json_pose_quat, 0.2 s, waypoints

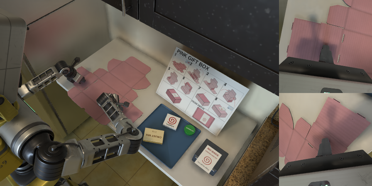R 487 -43 820, 45 1 -89, -63 -71 -32, 0. L 483 278 818, 45 0 -89, 0 -100 0, 0. Base. Camera 42 -587 1904, 44 40 -80, 67 -75 0
{"right": {"position": [0.487, -0.043, 0.820], "rotation": [0.091, -0.900, 0.369, -0.212], "gripper": 0.000}, "left": {"position": [0.483, 0.278, 0.818], "rotation": [0.001, -0.973, -0.002, -0.229], "gripper": 0.000}, "base": [0.000, 0.000, 0.000]}

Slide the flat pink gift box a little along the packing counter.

{"right": {"position": [0.476, -0.051, 0.818], "rotation": [0.088, -0.901, 0.370, -0.210]}, "left": {"position": [0.471, 0.270, 0.816], "rotation": [0.000, -0.974, -0.002, -0.225]}}
